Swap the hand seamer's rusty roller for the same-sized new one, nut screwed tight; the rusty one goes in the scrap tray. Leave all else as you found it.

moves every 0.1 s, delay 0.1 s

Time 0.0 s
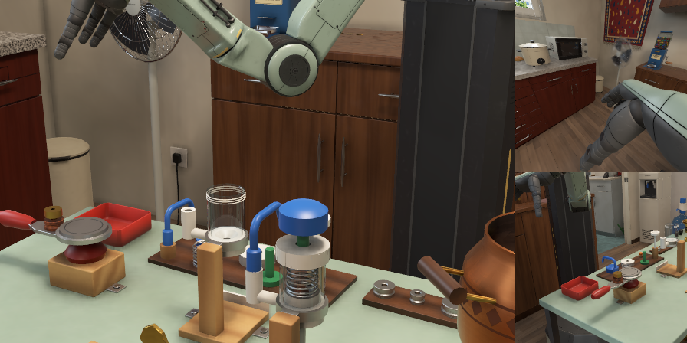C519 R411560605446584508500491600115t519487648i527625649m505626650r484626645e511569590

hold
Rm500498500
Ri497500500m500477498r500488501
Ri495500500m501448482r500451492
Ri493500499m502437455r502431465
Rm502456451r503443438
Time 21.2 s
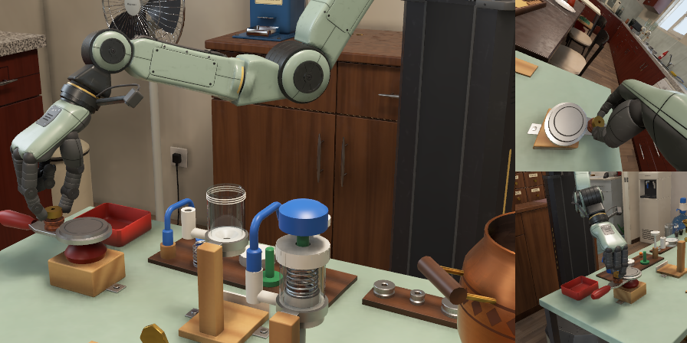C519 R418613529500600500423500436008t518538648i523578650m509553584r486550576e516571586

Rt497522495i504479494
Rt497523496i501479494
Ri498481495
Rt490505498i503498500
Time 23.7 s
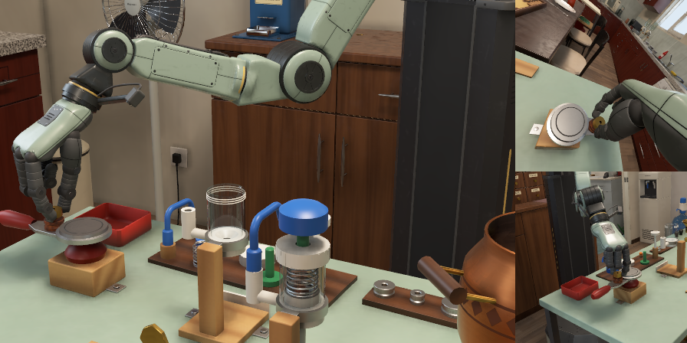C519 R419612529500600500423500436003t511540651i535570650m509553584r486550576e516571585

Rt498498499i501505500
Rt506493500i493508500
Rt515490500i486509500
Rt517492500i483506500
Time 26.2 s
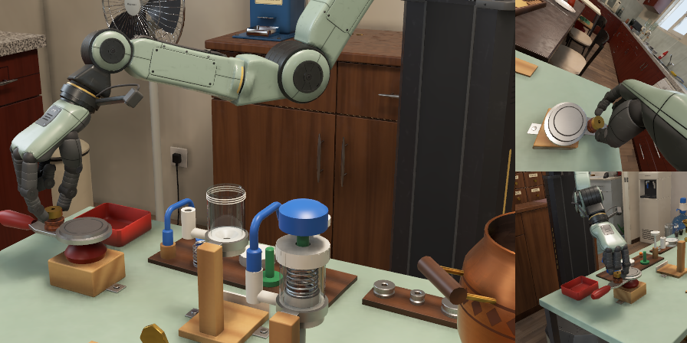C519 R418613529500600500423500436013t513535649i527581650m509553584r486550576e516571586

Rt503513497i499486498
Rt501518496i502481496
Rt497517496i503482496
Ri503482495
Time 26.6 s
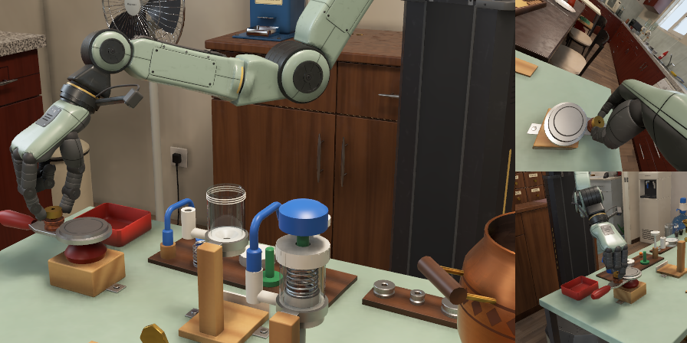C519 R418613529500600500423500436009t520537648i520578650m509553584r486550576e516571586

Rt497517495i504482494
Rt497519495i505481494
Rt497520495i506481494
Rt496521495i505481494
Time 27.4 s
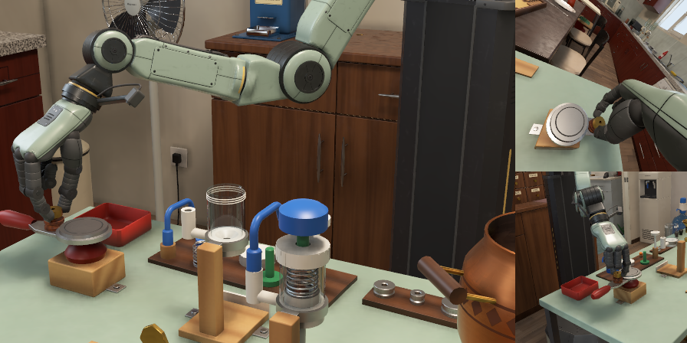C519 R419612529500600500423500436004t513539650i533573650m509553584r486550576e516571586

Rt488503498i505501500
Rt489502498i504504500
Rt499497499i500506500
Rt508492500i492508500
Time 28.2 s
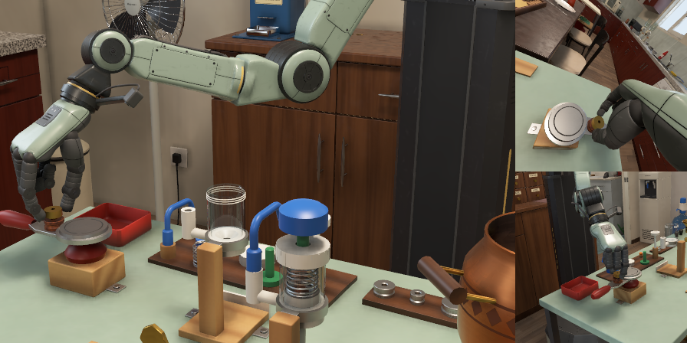C519 R418613529500600500423500436015t519533648i522582650m509553584r486550576e516571586

Rt502517496i502482496
Rt498518496i503481495
hold
Rt498517495i504482495
Rt497518495i505481495
Rt497519495i506481494
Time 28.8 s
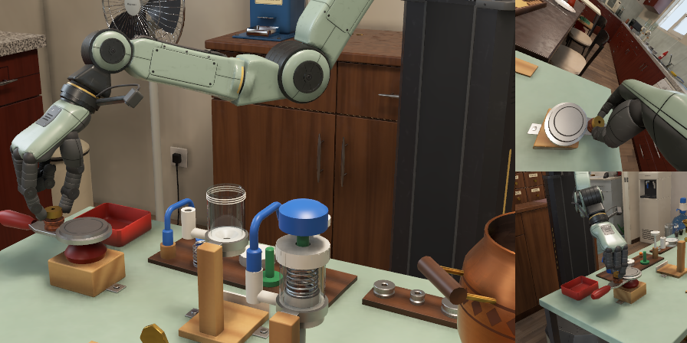C519 R418613529500600500423500436009t519537648i521578650m509553584r486550576e516571586

Rt496520495i505480494
Rt496521496i503480494
Rt497522496i502479494
Rt498523495i500480494
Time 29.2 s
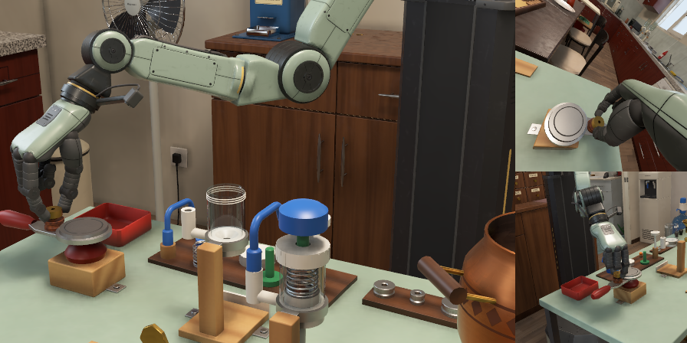C519 R418613529500600499423500436007t515538649i530575650m509553584r486550576e516571586

Rt490506499i504497500
Rt489504498i504501500
Rt489502498i505504500
Rt497499499i502504500
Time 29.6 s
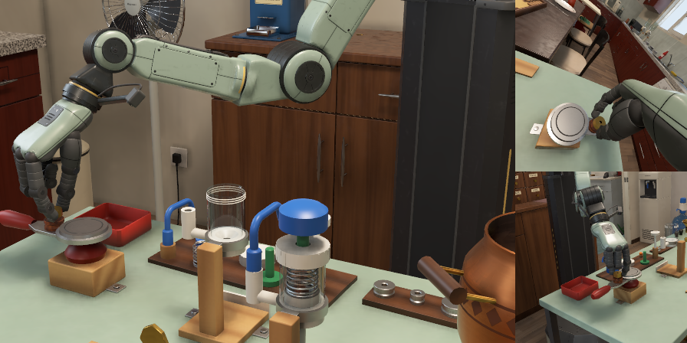C519 R419612529500600500423500436001t505541649i537570650m509553584r486550576e516571586

Rt505493500i495507500
Rt513491500i487509500
Rt517492500i483508500
Rt514497499i488502500
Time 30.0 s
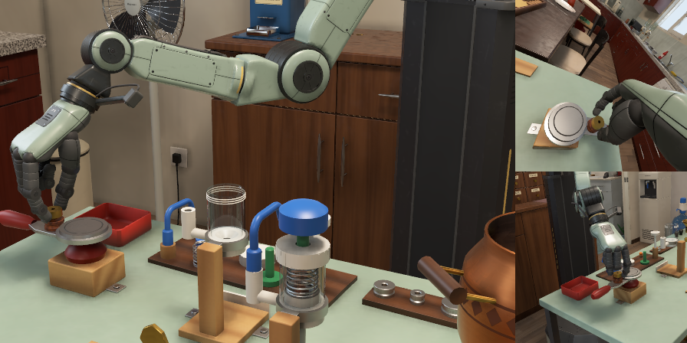C519 R418613529500600500423500436010t508537649i532578650m509553584r486550576e516571586

Rt508506498i495493499
Rt503515497i501484497
Rt501519496i502481496
Rt497517496
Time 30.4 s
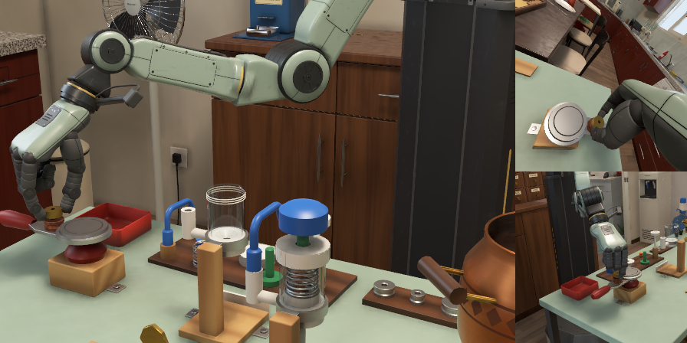C519 R418613529500600500423500436009t521537648i521578650m509553584r486550576e516571586

Rt497517495i503482495
Rt497518495i505482494
Rt497519495i506481494
Rt496520495i505481494
Rt496521495i504480494
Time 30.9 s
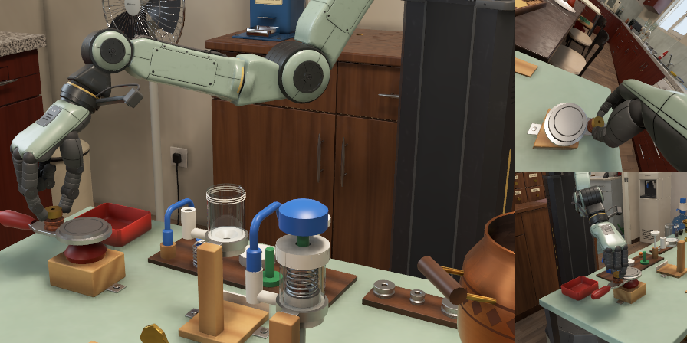C519 R418613529500600500423500436008t518538649i526577650m509553584r486550576e516571586

Rt497522495i503479494
Rt497523496
Ri498481494
Rt490505499i503498500
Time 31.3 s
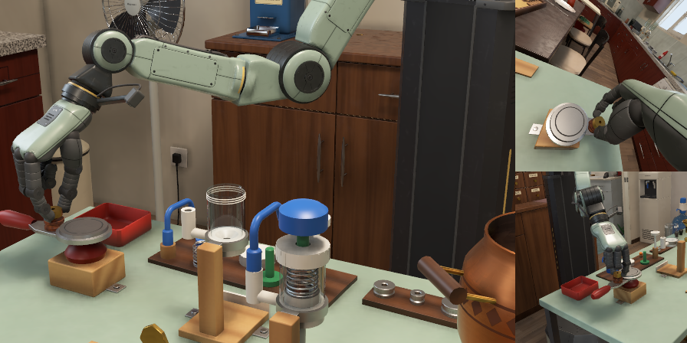C519 R419612529500600500423500436004t513539650i534572650m509553584r486550576e516571586

Rt489502498i505503500
Rt490501498i504505500
Rt500496499i498507500
Rt510492499i490509500
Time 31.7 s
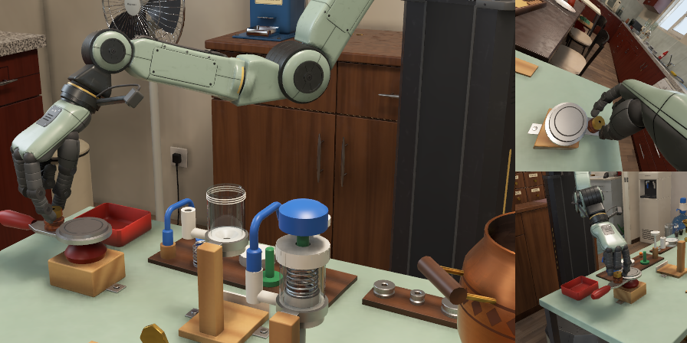C519 R418613529500600500423500436001t501542649i539572650m509553584r486550576e516571586

Rt517491499i485508500
Rt516494500i486505500
Rt510502500i492497500
Rt504512498i498488498
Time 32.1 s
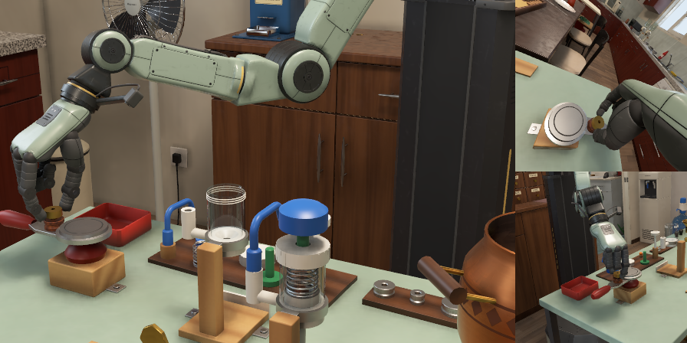C519 R418613529500600500423500436015t517533648i524582650m509553584r486550576e516571586

Rt502518496i502481496
Rt497517495i503482495
Rt497517495i503482495
Rt497517495i504482495
Rt497518495i505481494
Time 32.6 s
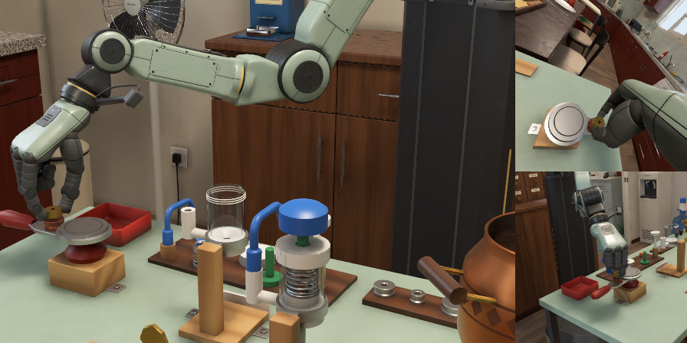C519 R418613529500600500423500436009t519537648i521578650m509553584r486550576e516571586

Rt496520495i505481494
Rt496521495i505480494
Rt497522495
Rt498522495i502479494
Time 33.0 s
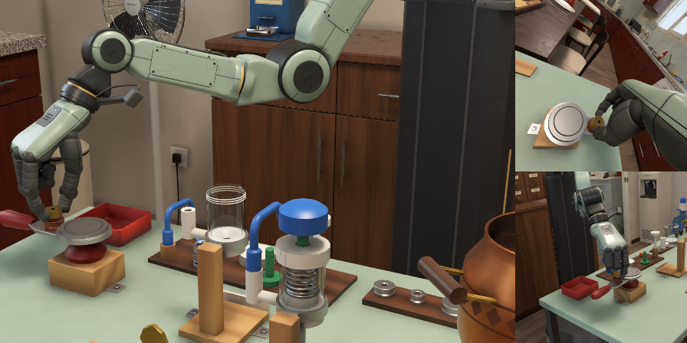C519 R418613529500600500423500436007t515538649i529576650m509553584r486550576e516571586

Rt499523496i499480495
Rt490506499i504497500
Rt488504498i504500500
Rt489502498i505503500
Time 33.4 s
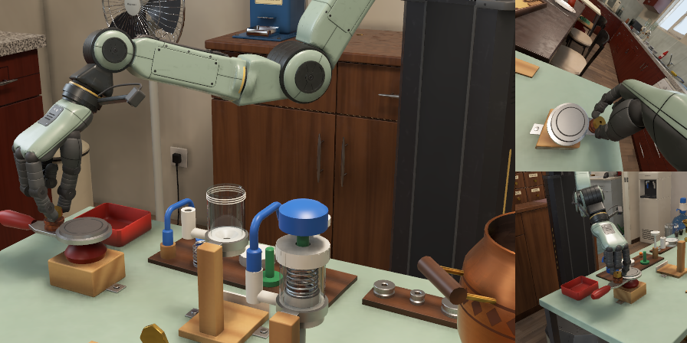C519 R419612529500600500423500436002t508540650i536570650m509553584r486550576e516571586

Rt498498499i501505500
Rt507493500i494508500
Rt515491500i486509500
Rt517492500i483507500
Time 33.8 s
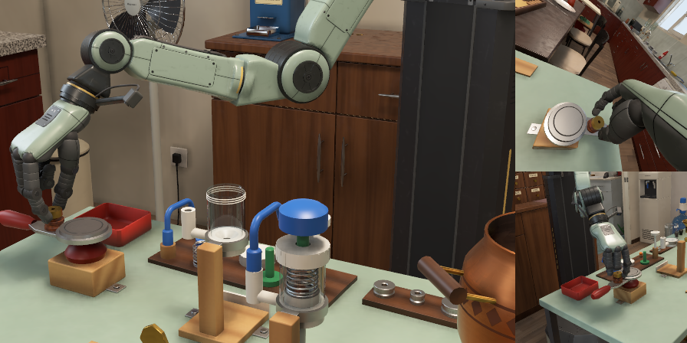C519 R418613529500600500423500436010t509537649i531579650m509553584r486550576e516571586

Rt512498499i489501499
Rt506508498i496491498
Rt502516497i501483497
Rt502519496i503482496
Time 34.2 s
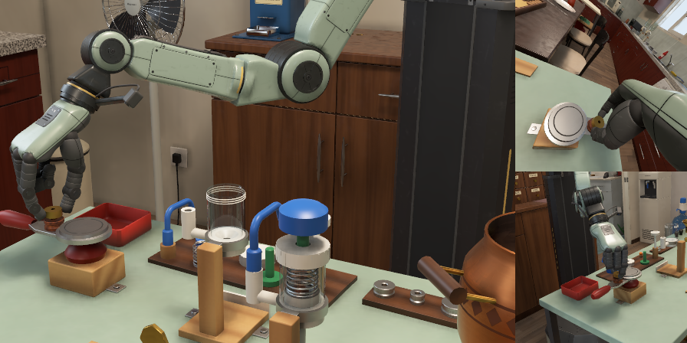C519 R418613529500600500423500436010t521536648i521579649m509553584r486550576e516571586

Rt498517495i503482495
Rt497517495i503482495
Rt497518495i504481495
Rt497519495i506481494
Rt496520495
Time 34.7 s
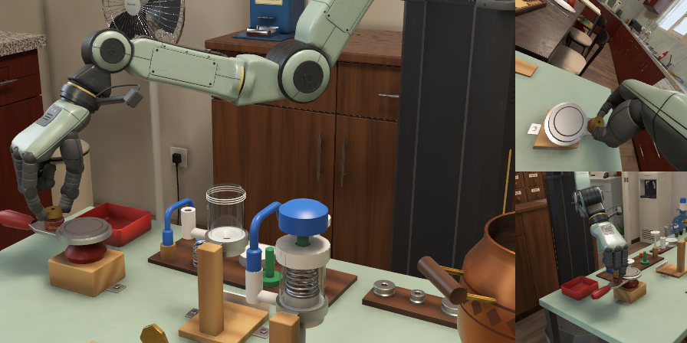C519 R418612529500600500423500436008t518538648i524577650m509553584r486550576e516571586

Rt496521495i504480494
Rt497522495i503479494
Rt497523495i501479494
Rt499523495i498481494
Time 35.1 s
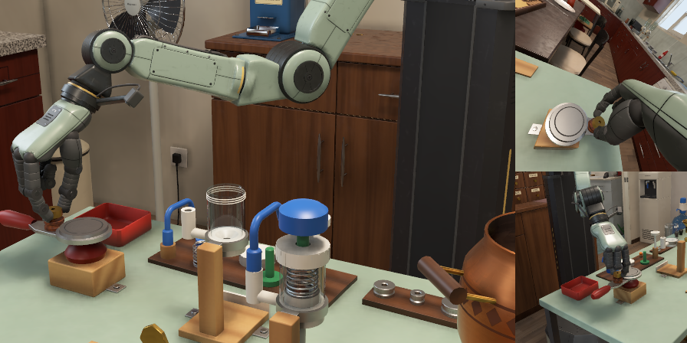C519 R419612529500600500423500436004t513539649i533573650m509553584r486550576e516571586

Rt489505499i503499500
Rt489502498i506504500
Rt492501498i504505500
Rt502495499i497507500
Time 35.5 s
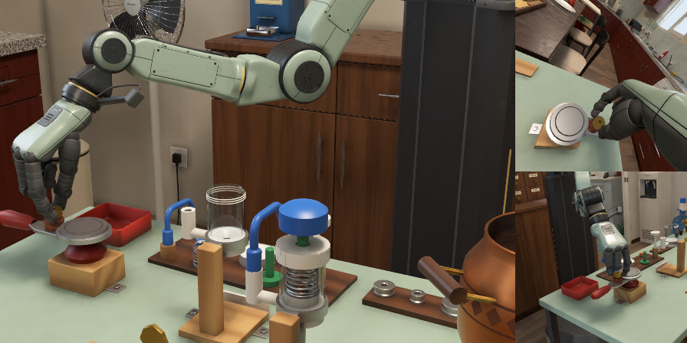C519 R418613529500600500423500436000t502543648i539572650m509553584r486550576e516571586

Rt511491500i488509500
Rt517491500i484508500
Rt515495500i487504500
Rt509504499i494495500
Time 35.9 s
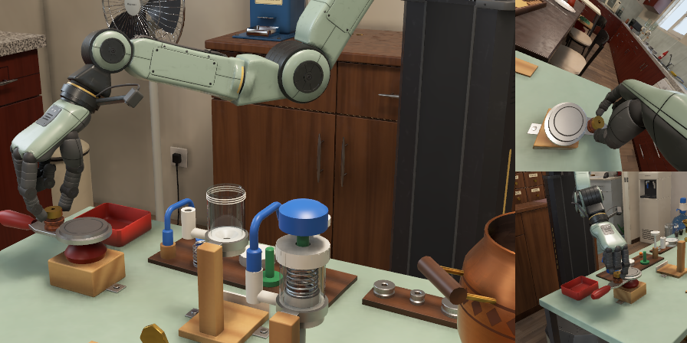C519 R418613529500600500423500436014t516534648i525581650m509553584r486550576e516571586

Rt503513497i499486498
Rt502519496i502481496
Rt498517496i503482495
Rt497517496
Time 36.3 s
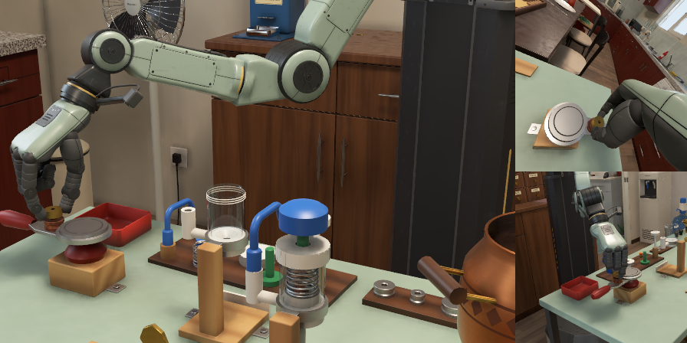C519 R418613529500600500423500436009t520537648i521578650m509553584r486550576e516571586

Rt497517495i504482494
Rt497518495i505481494
Rt496520495i505481494
Rt496521495i504480494
Rt497522495i503480494
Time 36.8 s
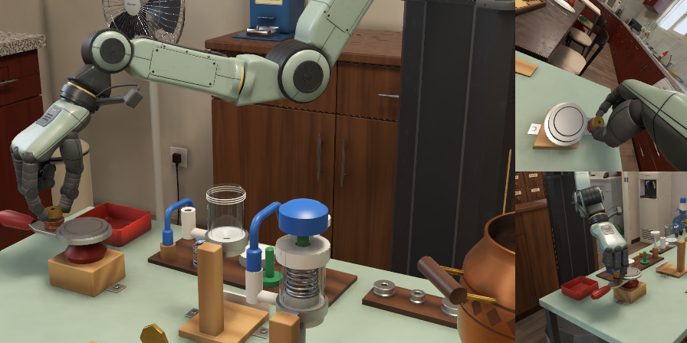C519 R418613529500600500423500436008t517538649i526577650m509553584r486550576e516571586

Rt497522495i501479494
Rt499523495i499480494
Rt490506499i503497500
Rt488503498i505501500
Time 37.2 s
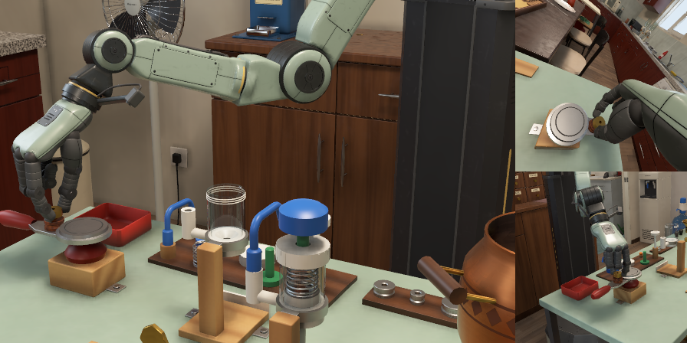C519 R419612529500600500423500436003t513540650i534571650m509553584r486550576e516571586

Rt489502498i504504500
Rt499497499i500506500
Rt509492500i492509500
Rt516491500i485509500
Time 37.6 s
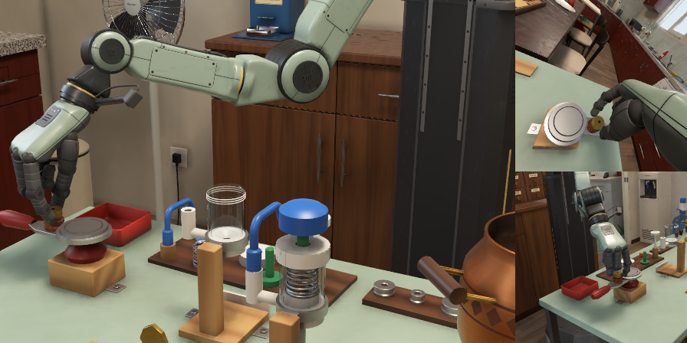C519 R418613529500600500423500436002t501542648i539573650m509553584r486550576e516571586

Rt516493500i484506500
Rt511500499i491499500
Rt505510498i497490499
Rt502517496i501482496
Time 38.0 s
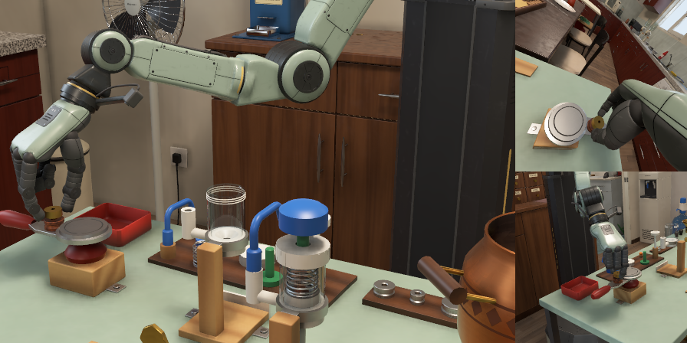C519 R418613529500600500423500436014t520534648i521581650m509553584r486550576e516571586

Rt498518496i503481495
Rt497517496
Rt498517495i504482495
Rt497518495i504482495
Rt497519495i505481494
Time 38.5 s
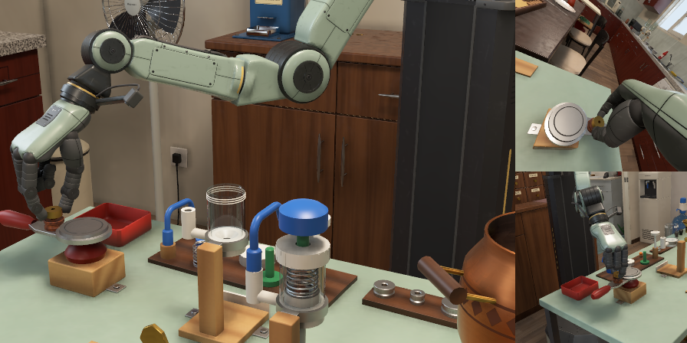C519 R418613529500600500423500436009t519537648i522578650m509553584r486550576e516571586

Rt496520495i505480494
Rt496521495i504480494
Rt497522496i502479494
Rt498523496i500480494
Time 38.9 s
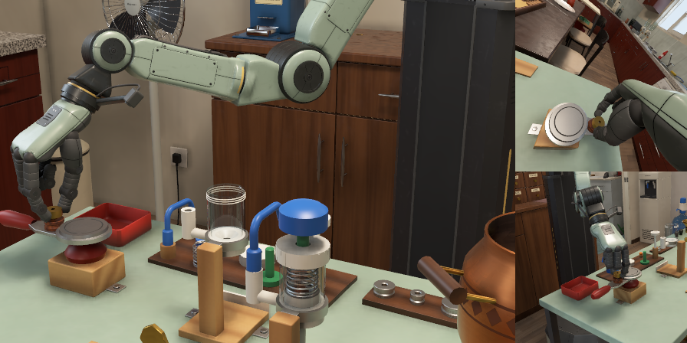C519 R419612529500600500423500436005t514539649i532573650m509553584r486550576e516571586

Rt501518497i499485496
Rt498513497i499490497
Rt491506498i503500500
Rt488502498i505503500
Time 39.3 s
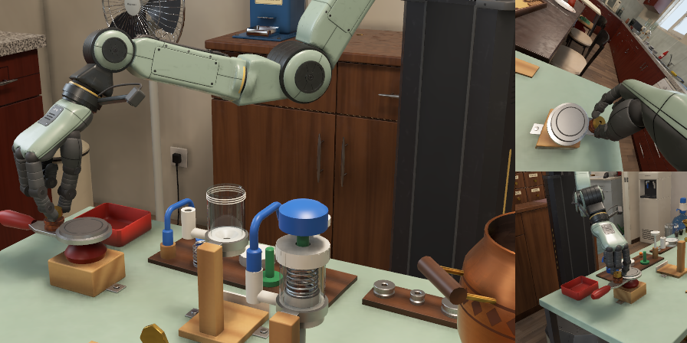C519 R419612529500600500423500436002t512540650i535569650m509553584r486550576e516571585

Rt492500498i502506500
Rt504494499i495509500
Rt512491499i487509500
Rt515492499i485507500
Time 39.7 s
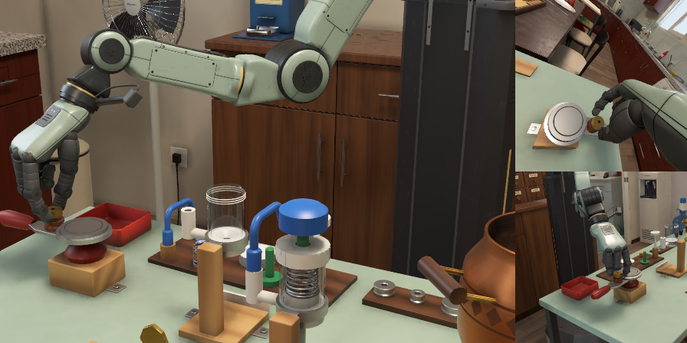C519 R418613529500600500423500436007t506539649i535577650m509553584r486550576e516571586

Rt498501500i501499500
R500500499t502498501i497500501m500500504r500499502
R500500500t505497500i494500500m499500506r500499504
Rt508496500
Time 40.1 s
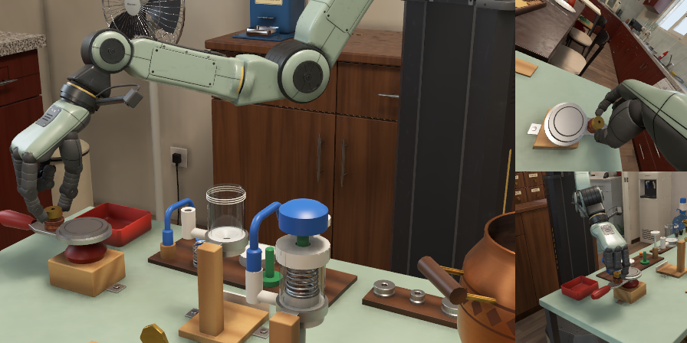C519 R418613529500600500423500436013t513534649i526581651m508553586r486549577e516571586

Rt504499500i496499500
Rt501497500i498502500
Rt501495500i499504500
hold
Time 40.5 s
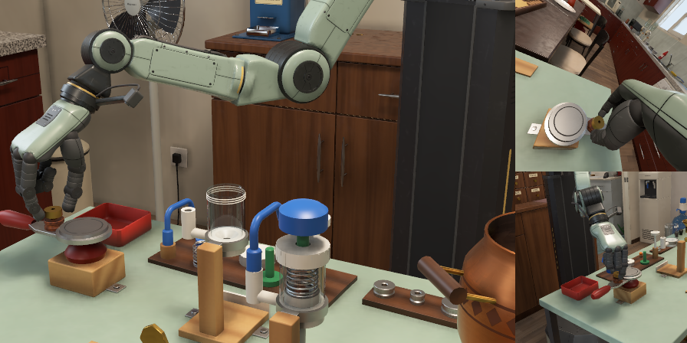C519 R418613529500600500423500436018t519530649i520582650m508553590r486549580e516571586

hold
hold
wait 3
R500500500500501500500
R500500500500503500500
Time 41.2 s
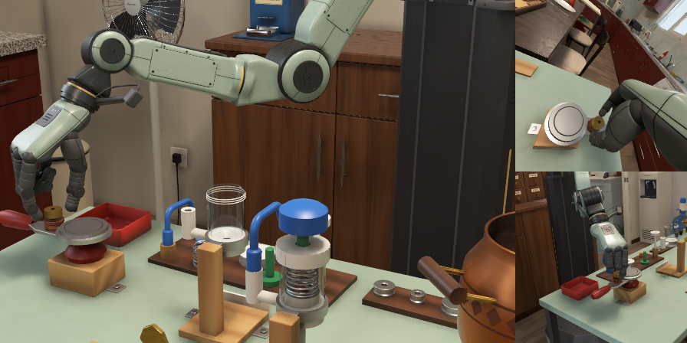C519 R418613529500600500423500436023t520527649i520585650m508553590r486549580e516571586

R500500500500504500500
R500500500500504500500
R500500500500505500500
R500500500500505500500
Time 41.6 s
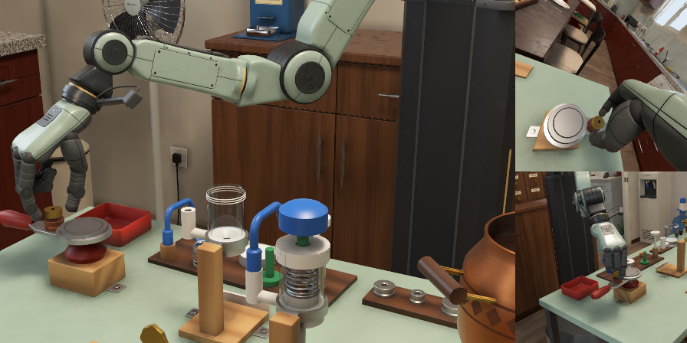C519 R418613529500600499419500441023t520527649i520585650m508553590r486549580e517571585

R500499499501504500500
R500499499500504500500
R500500500500505500500
R500500501500504500500
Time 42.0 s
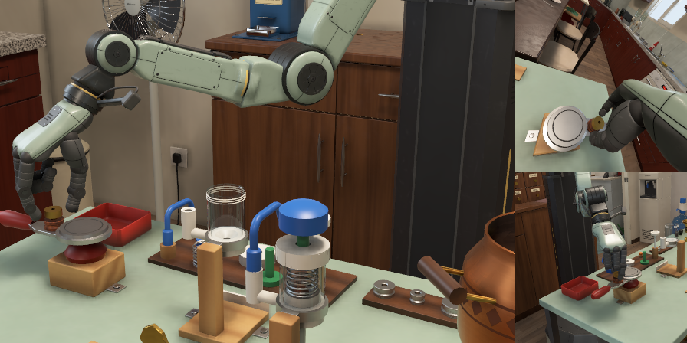C519 R418613529500600500415500447023t520527649i520585650m508553590r486549580e517571585

R500500500500504500500
R500500500500505500500
R501500500500505500500
R501500500500504500500
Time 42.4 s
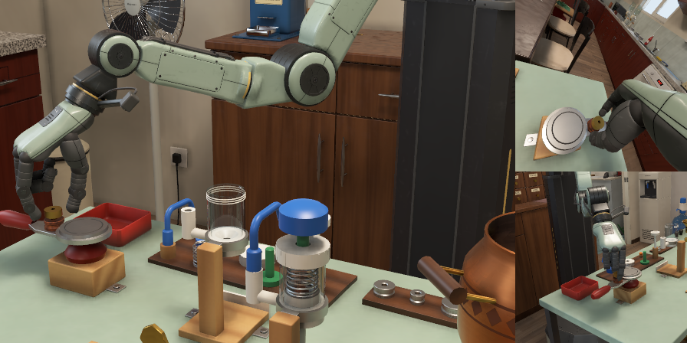C519 R418613529500600500412500453023t520527649i520585650m508553590r486549580e518572584

R500501500501504500500
R500501500501504500500
R500500499500504500500
R500500500500505500500
